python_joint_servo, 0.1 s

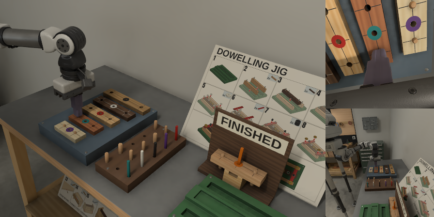R joints -57 97 77 131 76 95 22, 588 -54 43, 0 0 -100, -99 12 0, 0. Torso joints 580. Base. Camera 44 -669 571, 73 43 -54, 53 -84 5
arm.servo_j([-1.001, 1.695, 1.340, 2.282, 1.327, 1.666, 0.381])
arm.gripper.move(0.000)
torso.move(0.580)
base.move(0.000, 0.000, 0.000)

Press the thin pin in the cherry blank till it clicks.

arm.servo_j([-1.000, 1.681, 1.371, 2.286, 1.356, 1.652, 0.381])
